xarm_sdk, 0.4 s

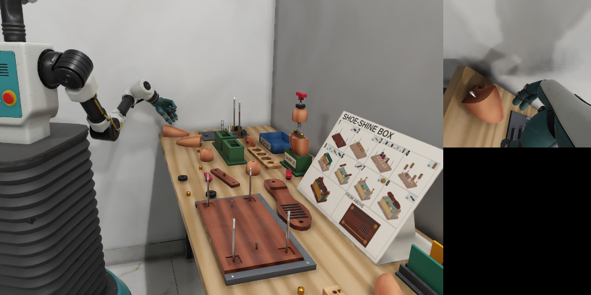R 629 -296 86, -3 -59 -81, 100 0 -4, 56, tips 15 11 124, 24 83 125, 6 82 125, -10 40 66, -21 39 60. Base. Camera -1002 -863 536, 93 18 -33, 19 -98 -1
arm.set_servo_cartesian([628.8, -295.9, 86.4, -177.3, 36.3, 91.7])
arm.set_gripper_position(499)
arm.move_thumb(15.2, 11.1, 124.4)
arm.move_index(23.7, 82.5, 125.3)
arm.move_middle(6.0, 82.4, 125.3)
arm.move_ring(-10.0, 40.0, 66.2)
arm.move_little(-21.5, 39.4, 59.7)
base.move(0.0, 0.0, 0.0)

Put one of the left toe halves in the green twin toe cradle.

arm.set_servo_cartesian([641.3, -279.2, 79.7, -179.9, 35.2, 95.3])
arm.set_gripper_position(500)
arm.move_thumb(15.4, 10.8, 124.4)
arm.move_index(23.6, 81.7, 125.4)
arm.move_middle(6.0, 81.9, 125.4)
arm.move_ring(-10.0, 40.0, 65.3)
arm.move_little(-21.3, 39.4, 59.9)
base.move(0.1, 0.0, 0.0)
